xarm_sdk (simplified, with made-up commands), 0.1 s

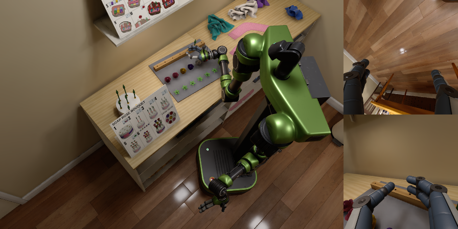R 308 -649 967, 86 -51 -11, -51 -86 -1, 25, tips 0 -21 146, 12 20 146, -12 20 147. L 281 427 804, 33 34 -88, -94 6 -33, 126, tips 0 75 145, 12 -74 147, -12 -74 147. Base. Camera 546 596 2367, -4 -46 -88, -100 8 1
right.set_servo_cartesian([307.8, -648.8, 967.1, -174.3, -83.8, -36.4])
right.set_gripper_position(167)
right.move_thumb(0.0, -21.5, 145.5)
right.move_index(11.5, 20.4, 146.4)
right.move_middle(-11.5, 20.3, 146.7)
left.set_servo_cartesian([281.1, 426.8, 804.4, -159.2, 20.1, -86.3])
left.set_gripper_position(850)
left.move_thumb(0.0, 75.2, 145.4)
left.move_index(11.5, -74.1, 146.5)
left.move_middle(-11.5, -74.1, 146.5)
base.move(0.0, 0.0, 0.0)

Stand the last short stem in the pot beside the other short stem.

right.set_servo_cartesian([262.3, -703.1, 968.9, -179.2, -83.7, -40.1])
right.move_thumb(0.0, -21.2, 145.5)
right.move_index(11.5, 20.8, 146.4)
right.move_middle(-11.5, 19.6, 146.3)
left.set_servo_cartesian([281.1, 426.7, 804.5, -159.2, 20.1, -86.3])
base.move(-0.1, -0.3, 0.0)
